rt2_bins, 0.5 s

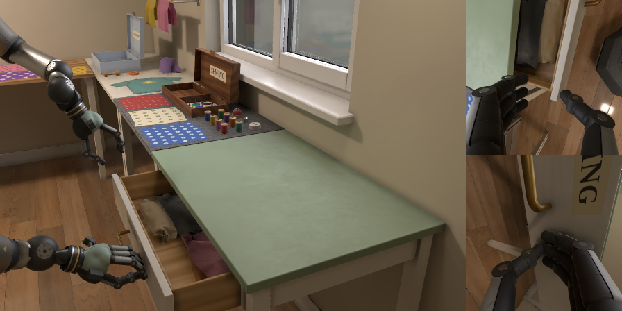R 368 -231 662, 87 0 -50, 50 0 87, 0, tips 0 -10 144, 23 5 145, 0 4 145, -23 3 146. L 384 164 822, 47 -18 -87, -88 -10 -46, 49, tips 0 34 145, 23 -33 146, 0 -33 147, -23 -33 147. Base. Camera 238 -1102 1327, 37 84 -39, 91 -41 -1

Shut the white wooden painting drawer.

0 158 128 128 128 128 128 255 128 127 128 128 128 128 128 128 128 128 128 128 128 128 128 128 128 128 153 128 128 128 128 128 128 128 128 128 128 128 128 128 128 128
